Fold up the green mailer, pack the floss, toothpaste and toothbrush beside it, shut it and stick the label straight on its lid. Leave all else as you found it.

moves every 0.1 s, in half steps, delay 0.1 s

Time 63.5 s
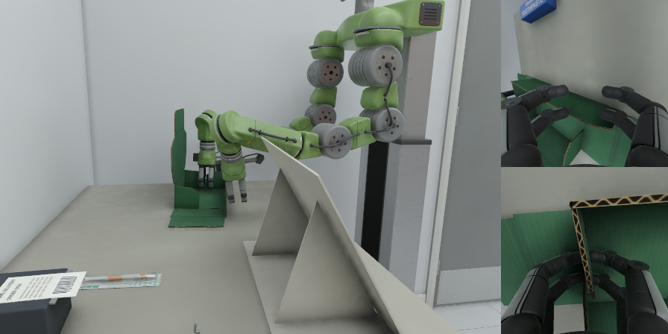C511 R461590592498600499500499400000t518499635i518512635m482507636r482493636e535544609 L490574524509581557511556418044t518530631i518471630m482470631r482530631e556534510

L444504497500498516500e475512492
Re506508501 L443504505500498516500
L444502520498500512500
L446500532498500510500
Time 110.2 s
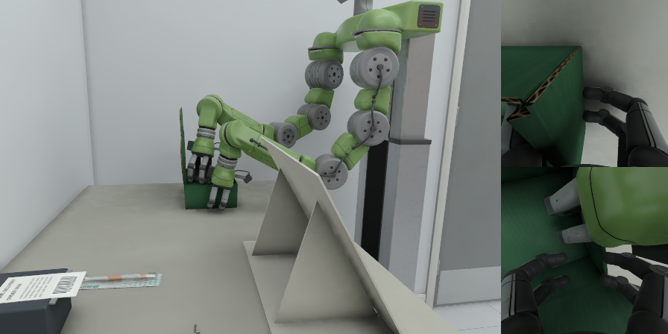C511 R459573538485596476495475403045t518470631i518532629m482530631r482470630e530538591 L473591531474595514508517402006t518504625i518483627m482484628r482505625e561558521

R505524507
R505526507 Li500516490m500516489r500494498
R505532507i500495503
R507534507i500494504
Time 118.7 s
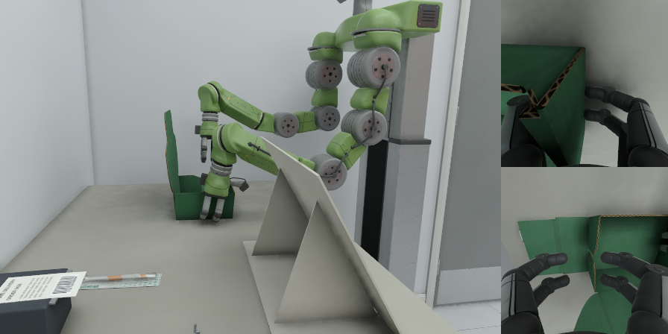C511 R464563577497598483514483402043t518470631i518529631m482530631r482470630e535530607 L470591506478597511510514401011t518508628i518482628m482481629r482508628e556555514

L495490509488500476500t500519502i500485504m500486502r500519502
L492492511487500478500t500519503i500485507m500486504r500519502
L492496511485500479500i500492504m500492502
L493500509484500483500i500498499m500498499r500506501
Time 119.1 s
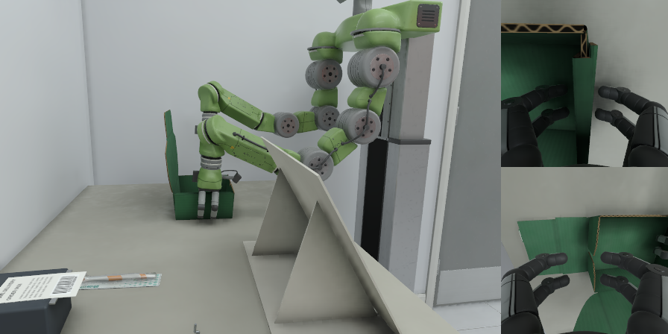C511 R464563577497598483514483402043t518470631i518529631m482530631r482470630e535530607 L469589508494600502512503401046t518529631i518466634m482468633r482527630e546549515

L493502507486500486500i500502496m500502498
L497502508491498491500t500500499i500503497
L501502508i500503499m500502500
L501502508500500500500m500501500
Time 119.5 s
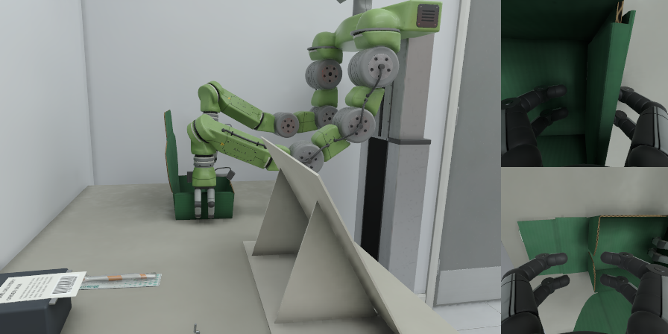C511 R464563577497598483514483402043t518470631i518529631m482530631r482470630e535530607 L468590509501600495512495401045t518530631i518469631m482469631r482529630e542547517

L501504508i500501500
L503508507
L508512503
L510516502
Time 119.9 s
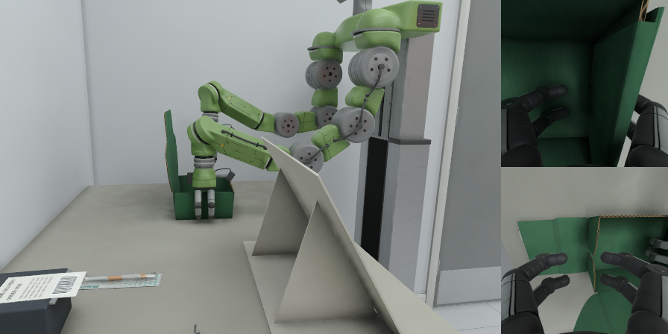C511 R464563577497598482514483403043t518470631i518529631m482530631r482470630e535530607 L468591510500600495512495401043t518530631i518471630m482471630r482529630e542547518

L512522502
L514528500
L514532498i500498503
L514532498i500497504m500497503
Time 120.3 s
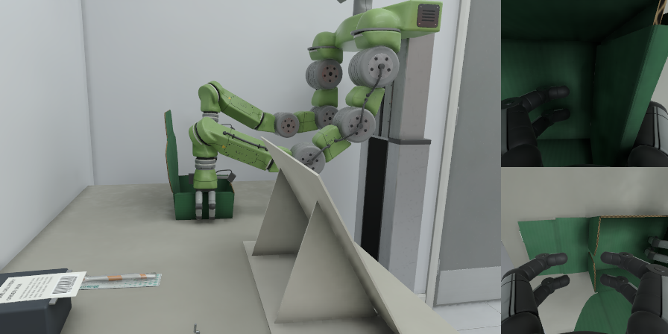C511 R464563578497598482514483403043t518470631i518529631m482530631r482470630e535530607 L468592511499600496512496401042t518530631i518473627m482472627r482530630e543548518

Li500496505m500497504
Li500495506m500496505
Li500495507m500496506
Lt501499500i500494507m500495506
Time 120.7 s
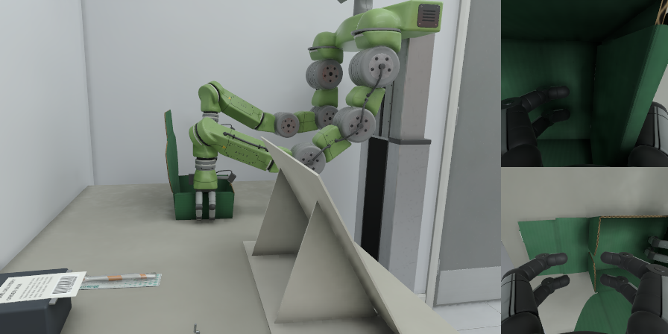C511 R464563578497598482514483403043t518470631i518529631m482530631r482470630e535530607 L468592511499600497513497401042t518530631i518473627m482472628r482530630e543548517

Li500493508m500495507
R497500504 Lm500494507
R486508528497500495500 Lt500499500i500492508m500493507
R473516555493502493500
R467522570491502493500 Li500491508m500493507
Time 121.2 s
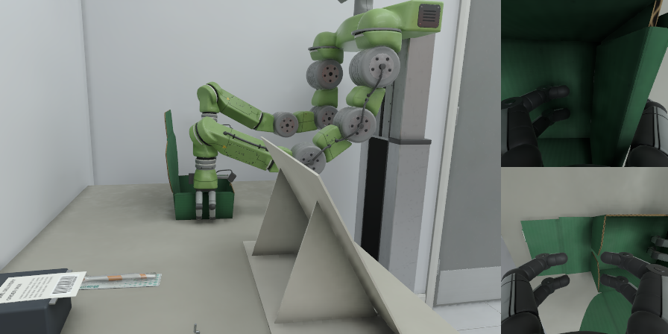C511 R462564581499598481514481403043t518470631i518529631m482530631r482470630e534530608 L468592511499600497513498401041t519530631i518472629m482472629r482530631e543548517

R471526572491502493500 Lm500492507
R477532567 Li500490508
R483538560496500497500 Li500489508m500491507
R487544555496500499500 Lt499499499
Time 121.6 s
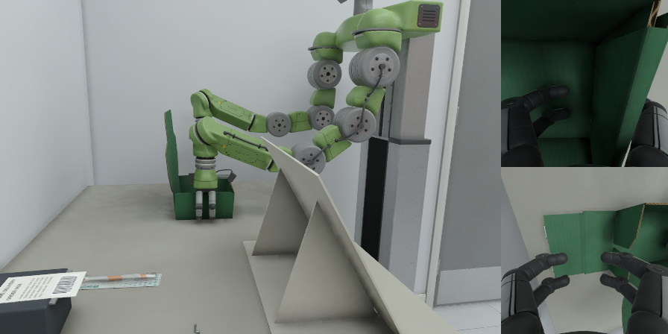C511 R457571597503597475512475404043t518470631i518529631m482530631r482470630e529531616 L468592511499600497512498401041t519530631i518472629m482472630r482530631e543548517

R492544551496500499500 Li500488508m500490506
R494536540 Li500488508m500490506
R496522524498500500500 Li500487508m500489506
R498510510
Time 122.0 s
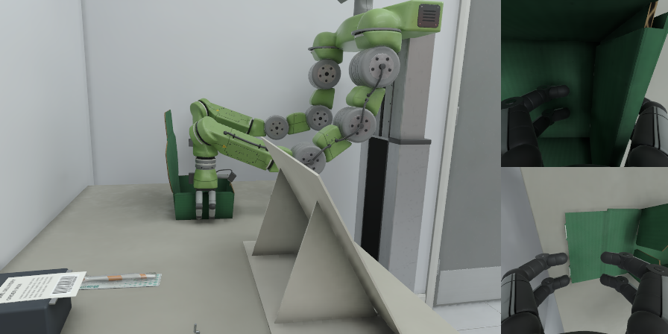C511 R455579606504596472512472405043t518470631i518529631m482530631r482470630e528534620 L468591511499600497513498401041t518529630i518472630m482472630r482530631e543548517

Lt500501500i500486508
Lm500489506
Li500486508m500488506
Li500485508
hold
Li500485508
Lm500488506
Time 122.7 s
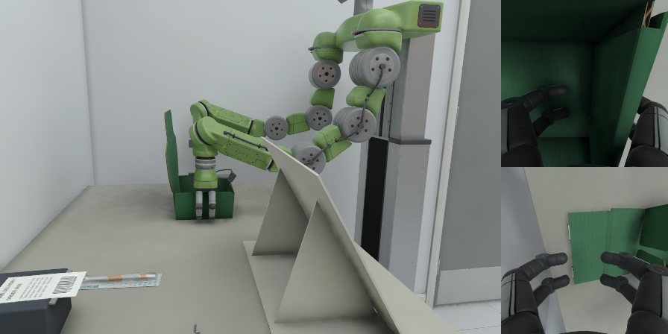C511 R455579606504596472512472405043t518470631i518529631m482530631r482470630e528534620 L468591511499600497513498401043t518530630i518471630m482471630r482530631e543548517

R498500500 Li500484508
hold
Lm500487506
hold
R498500498
hold
R500514498 L516536502
R500540498502502502500 L516538502
R501554496
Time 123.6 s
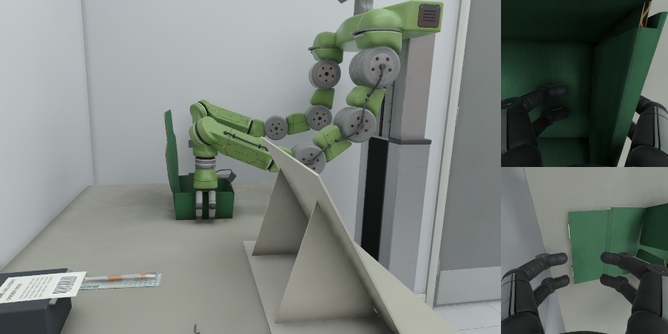C511 R455580606504596472512472405043t518470631i518529631m482530631r482470630e528534620 L468591510499600497513498401044t518530630i518470630m482470630r482530631e543548517

R501546492
R502530490
R502518490 Li500484508
R502512488
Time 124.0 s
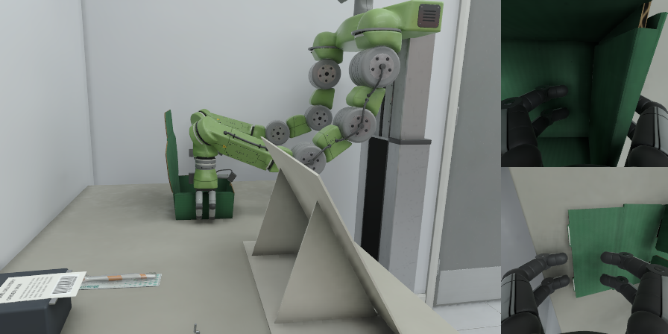C511 R455589605503596473511473404043t518470631i518529631m482530631r482470630e529539619 L468591510499600498513498401044t518530630i518470630m482470630r482530631e543548517

R500506488 Lm500487507
R502502486
R502502484
R502502486
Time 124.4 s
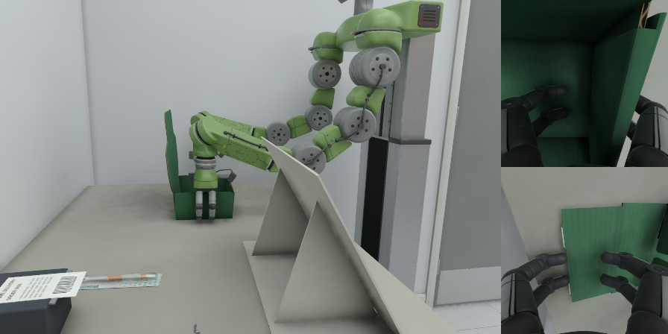C511 R455590602502596473511473404045t518469631i518529631m482530631r482470630e530540618 L468591510499600498513498401044t518530630i518470630m482470630r482530631e543548517

R502502486t500502500i500496499m500496499r500505499
R502498486t500504499i500494498m500493498r500508498
R502492486m500494498
R502482486
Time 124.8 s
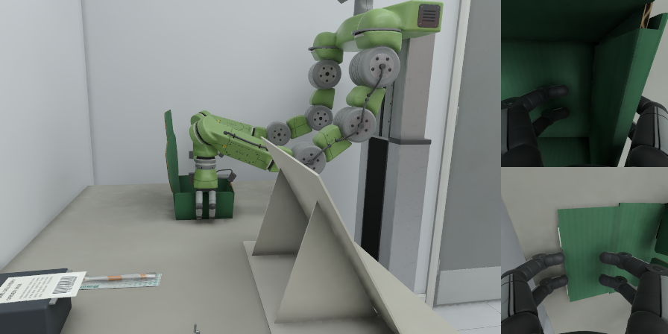C511 R456590602502596474511474404044t518466632i518527630m482527630r482467631e530540618 L468591511498600497513498401043t518530630i518471630m482471630r482530631e543548517

R502472484 Lm500486506
R503468480 Li500482507
R503470478 Lm500485506
R504472474
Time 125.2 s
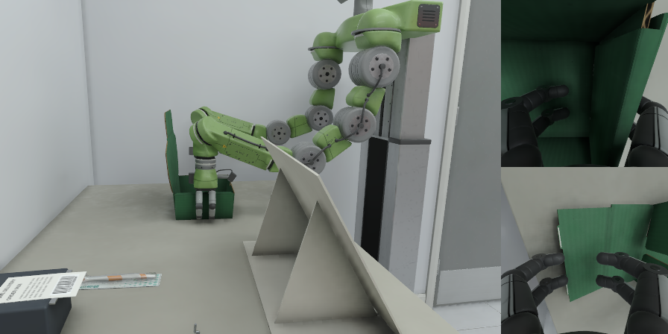C511 R456584601502596474511474404042t518466631i518524629m482524629r482467631e530537617 L468591511499600497513497401043t518530630i518471630m482471630r482530631e543548517

R505474470
R505476466m500501500r500508498 L516540502m500485506
R505480464i500501500
R505486464t500504501i500501501r500506500 Li500482507
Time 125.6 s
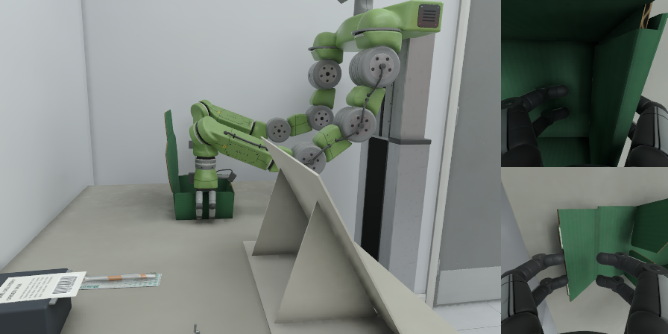C511 R456579598502597474511474404041t518467630i518524629m482524629r482468630e529535616 L468591510498600497513497401044t518530630i518471630m482470630r482530631e543548517

R506492464t500502501i500502501m500501501r500505500
R504502476t500504500
R500516498t500503501i500502501m500502501r500503501
R500526516i500502500m500502500r500502501
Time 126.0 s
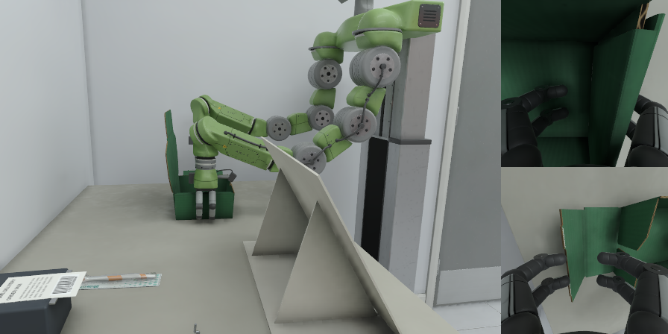C511 R456575594502597474511474404039t518470629i518525630m482525630r482471629e529534615 L468591510498600497513498401045t518530630i518470630m482469630r482530631e543548517

R498532526r500500502 Lm500487506
R497526530i500502500m500502500
R497514532t500501501r500500501 Li500484507
R496514528i500498500m500499500r500503500
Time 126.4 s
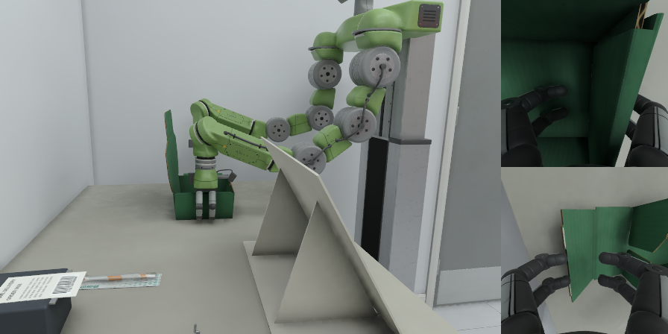C511 R456579600503596473512473404040t518471630i518527630m482527630r482471630e529536617 L468591510498600498513498401045t518530630i518469630m482469630r482530631e543548517

R496528524t500499501i500502501m500502501r500499501 Li500485508m500488506
R498538516
R498532510t500499500
R499520506r500499500
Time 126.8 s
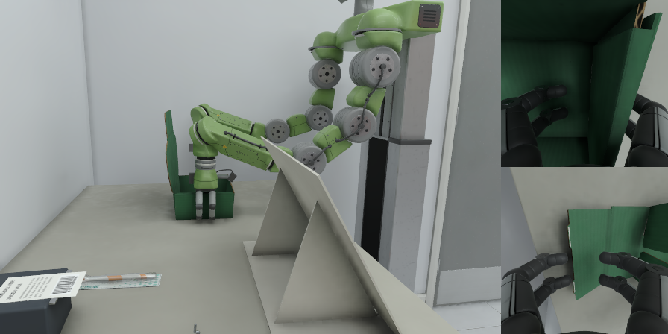C511 R455584604503596473512473405042t518471631i518528630m482528630r482472631e529537619 L468591510498600498513498401045t518530630i518469630m482469630r482530631e543548517

Li500485508m500488506
hold
hold
R501512482e503500494 Lm500489506
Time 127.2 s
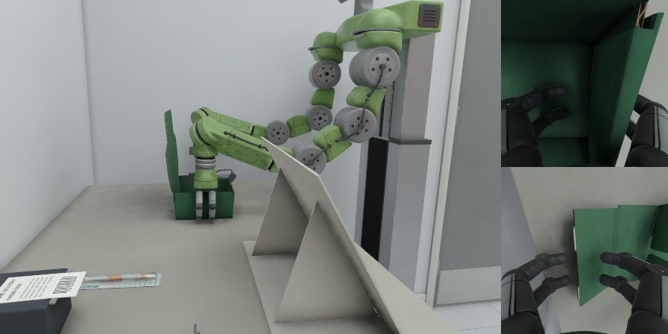C511 R455586605503596473511473404043t518470631i518529631m482529631r482471631e529538619 L468591510498600498513498401044t518530630i518470630m482469630r482530631e543548517

R503522466e506506489 Li500485508
R507518455e506508485
R507498455498500500500 Li500485508
R504468458494500499500
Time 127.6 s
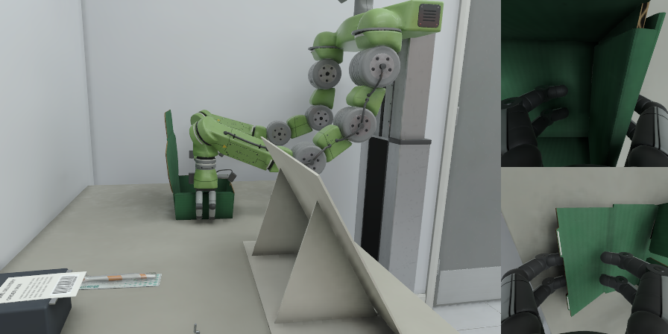C511 R456589599503596473511473404043t518470631i518529631m482529631r482471631e530539617 L468591510498600498513498401044t518530630i518470630m482470630r482530631e543548517

R504444462490500498500
R505428454490500498500
R507424444492500499500
R507428430 Li500485508
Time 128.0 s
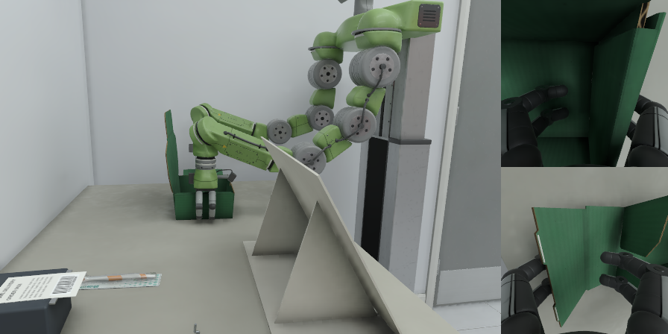C511 R457577589503595467511467406044t518470631i518529631m482529631r482470631e530535614 L468591510498600498513498401044t518530630i518470630m482470630r482530631e543548517

R508438420t500501500
R509456412
R510474410
R510488423t500502500
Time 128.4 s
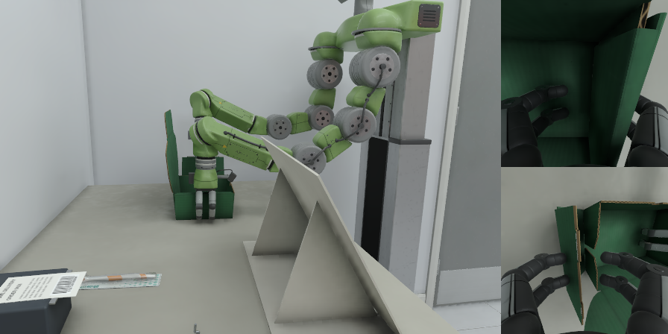C511 R459566573503594467511467406044t518469630i518529631m482529631r482470631e528532607 L468591510498600498513498401044t518530630i518470630m482470630r482530631e543548517

R507488442498500500500
R503480480496500499500
R497466518494500499500
R491456555494500499500
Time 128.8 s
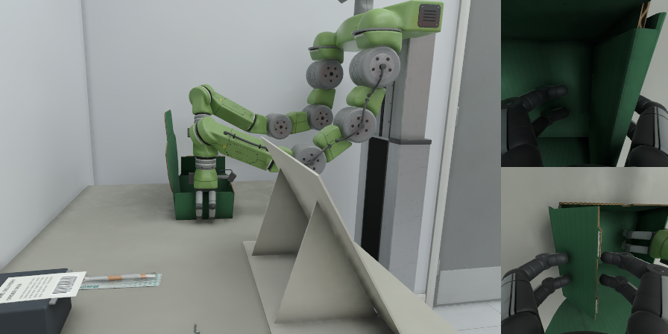C511 R460562564504594466511465407043t518471631i518529631m482529631r482470631e527530605 L468591510498600498513498401044t518530630i518470630m482470630r482530631e543548517

R490452579
R486464601498500500500
R486480617e503456549 Le513516506
R483500621502500500500t500499500e505458547 Le513518506
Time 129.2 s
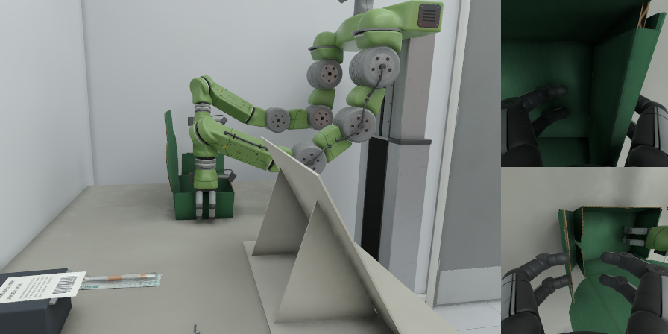C511 R459554578504593463511463408042t518471631i518529631m482529631r482470631e527525611 L468591510498600498513498401044t518530630i518470630m482470630r482530631e543548517

R486512613506500501500
R489516585
R492512553506500499500
R496508524
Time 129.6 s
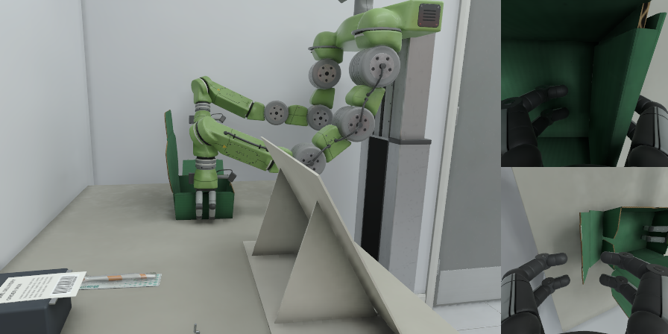C511 R456555601503593464511464407043t518470631i518529631m482529631r482470631e527519620 L468591510498600498513498401044t518530630i518470630m482470630r482530631e543549517

hold
hold
R498500498
R498504502
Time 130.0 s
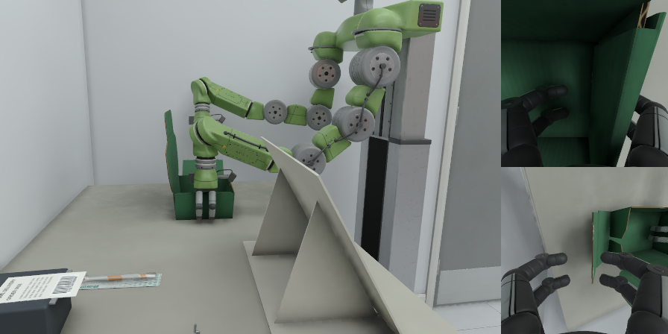C511 R456556604504594466511466407043t518470631i518529631m482529631r482470631e527518621 L468591510498600498512498401044t518530630i518470630m482470630r482530631e543549517

R495522521506500501500
R494544540510498502500
R494562536
R498568516502500500500
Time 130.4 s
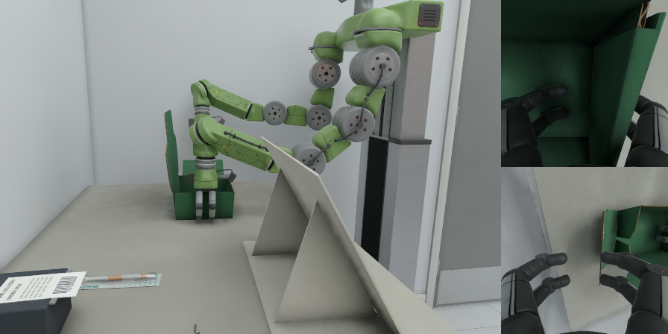C511 R455560609504595469512469406043t518470631i518529631m482529631r482470631e526520622 L468591510498600498512498401044t518530630i518470630m482470630r482530631e543549517

R500562498498500500500 Li500484508
R502550484496500499500
R507530465490500498500
R513514445486500498500
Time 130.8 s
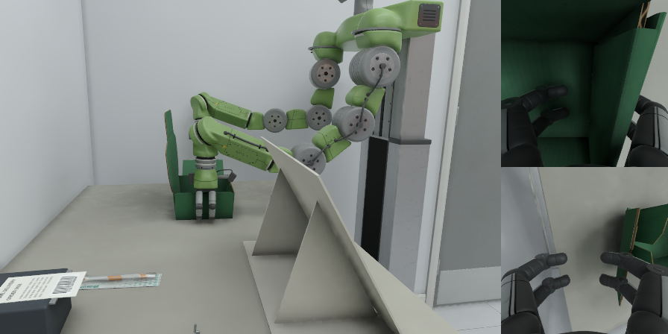C511 R455572610504595469512468406043t518470631i518529631m482529631r482470631e527527622 L468591510498600498512498401044t518530630i518470630m482470630r482530631e543549517

R518502424480500497500
R521496406474500496500 Lm500488506
R524498400473502494500m500501500
R525500405475502492500
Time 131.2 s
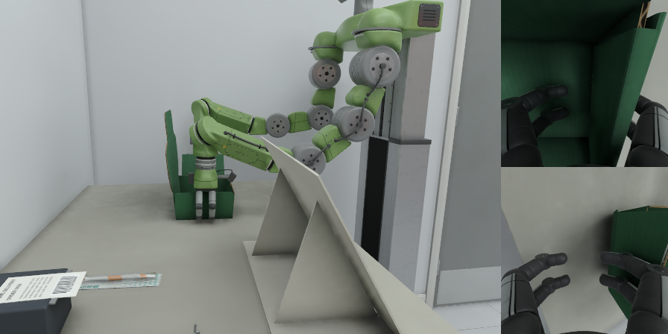C511 R458574595506590456511456411043t518470631i518529631m482529631r482470631e530532619 L468591510498600498512498401044t518530630i518470630m482470630r482530631e543549517

R524506413477500492500
R523508419481500493500e506544485 Le515512506
R522506426485500494500e501564482 Le513510506
R520504434
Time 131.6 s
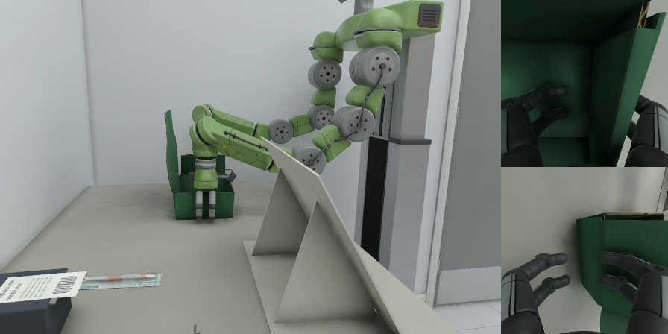C511 R463574576510581443508442419043t518470631i518529631m482530631r482470631e532539616 L468591510498600498513498401044t518530630i518470630m482470630r482530631e543548517

R518512446510500504500m500504502
R517524458531498511500i500505502m500507504 Lm500487506
R512534474548498518500i500503501m500506504
R508538487554500518500i500502501m500504503
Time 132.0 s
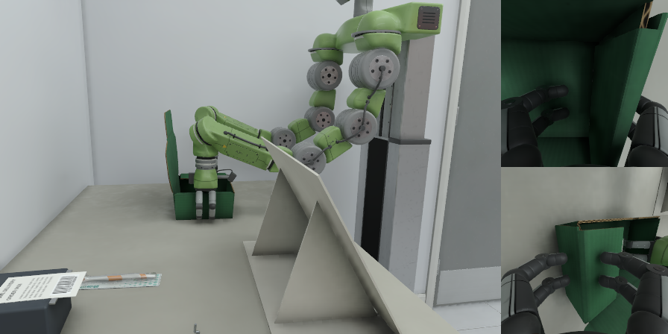C511 R467575566508584447509446416043t518470631i518529630m482529629r482470631e534545611 L468591510498600498513498401044t518530630i518471630m482470630r482530631e543548517

R506540499552502520500m500501501
R507542505545502521500m500498499
R504536513530502517500i500499501
R501528520515500510500
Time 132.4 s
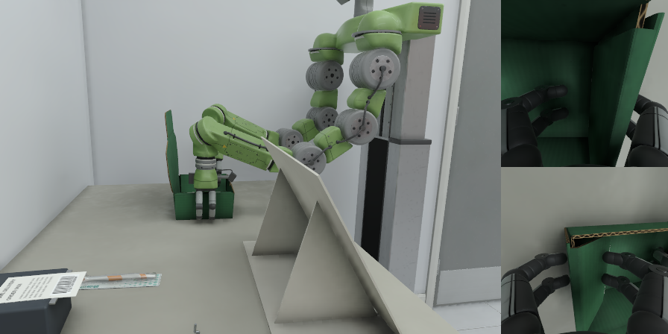C511 R468583565495598479513480403046t518470631i518532631m482532631r482470631e539546605 L468591510498600498513498401044t518530630i518470630m482469630r482530631e543548517

R499516518i500498500
Ri500497500
hold
Ri500496500m500499500
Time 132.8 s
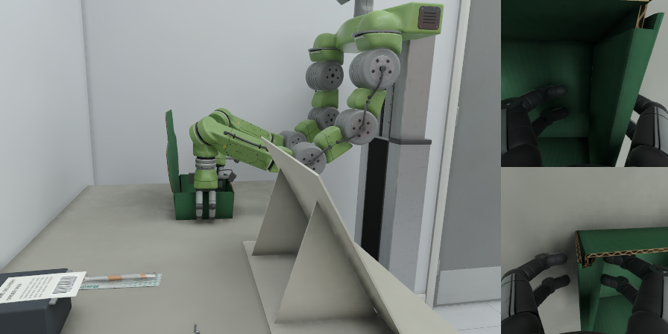C511 R468587568491598485514486402046t518470631i518532631m482530631r482470631e542548605 L468591510498600498513498401044t518530630i518470630m482469630r482530631e543548517

R500502500t500503500i500499500m500498500r500502500 Lm500489506
R500506500496500499500t500506500i500501500m500495500r500505500
R502508500492500499500m500495500r500505500
Rm500501500r500505500 Li500485508
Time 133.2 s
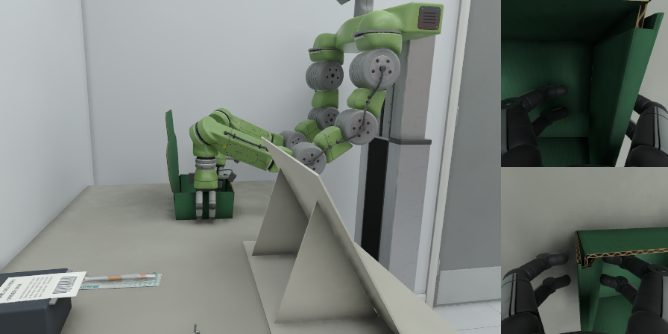C511 R469587568491598484514486402043t518473631i518532632m482529631r482472631e542548605 L468591510498600498513498401044t518530630i518470630m482469630r482530631e543548517

Rt500502500m500501500r500505500
R500504500r500505500
Rr500505500
Rt500502500r500505500
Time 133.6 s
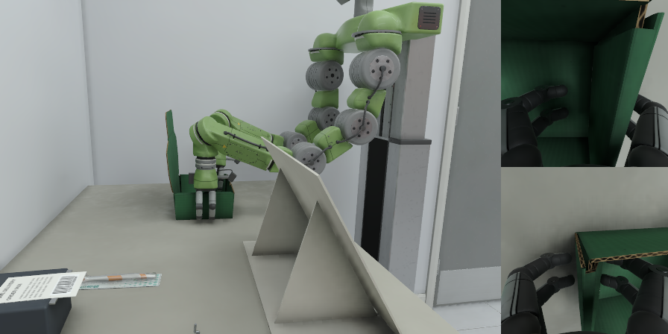C511 R469588568491598482514483402040t518476631i518533632m482530631r482478631e543549606 L468591510498600498513498401044t518530630i518470630m482469630r482530631e543548517

Rr500505500 Lm500490506
Rr500505500
Rt500501500r500501500
R498504502t500501500r500499500 Li500485508
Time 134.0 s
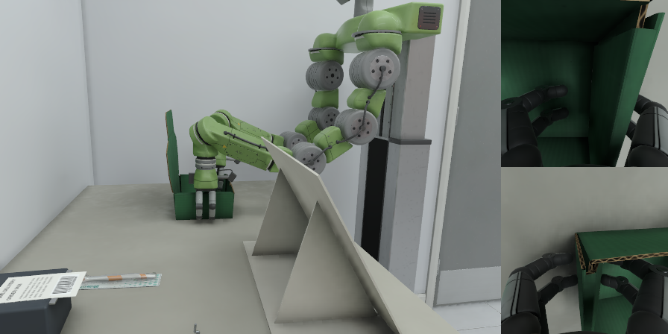C511 R469588568491598482514483402039t518478631i518533632m482530631r482483631e543549606 L468591510498600498513498401044t518530630i518470630m482470630r482530631e543548517

Rt500502500
hold
R500502502
Rt500501500
